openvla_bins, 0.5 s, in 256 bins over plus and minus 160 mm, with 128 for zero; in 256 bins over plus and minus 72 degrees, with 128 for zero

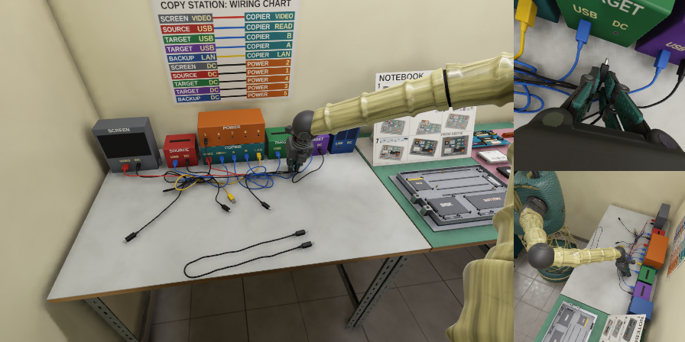R 133 -25 926, -5 46 89, 99 -9 11, 11. Base. Head -18 40. Camera 1413, 0 -77 -64

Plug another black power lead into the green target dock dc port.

129 123 125 105 130 125 19 128 128 128 128 128
